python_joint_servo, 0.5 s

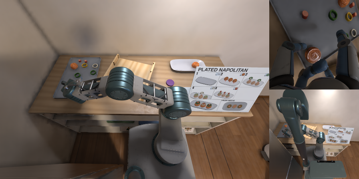R joints 7 -94 55 67 35 38 127, 417 510 33, 46 19 -87, 40 -92 1, 72, tips 0 -45 158, 100 0 155, 0 46 158, 24 0 99. Torso joints 520. Base. Head 0 58. Camera 9 163 698, 54 0 -84, 0 -100 0
arm.servo_j([0.130, -1.640, 0.953, 1.176, 0.607, 0.667, 2.209])
arm.gripper.move(0.072)
arm.move_thumb(0.000, -0.045, 0.158)
arm.move_index(0.100, 0.000, 0.155)
arm.move_middle(0.000, 0.046, 0.158)
arm.move_ring(0.024, 0.000, 0.099)
torso.move(0.520)
base.move(0.000, 0.000, 0.000)
head.move(-0.002, 1.004)

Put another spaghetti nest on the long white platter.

arm.servo_j([0.146, -1.655, 0.971, 1.157, 0.605, 0.666, 2.208])
arm.gripper.move(0.050)
arm.move_thumb(0.000, -0.032, 0.158)
arm.move_middle(0.000, 0.034, 0.158)
arm.move_ring(0.023, 0.000, 0.099)
torso.move(0.523)
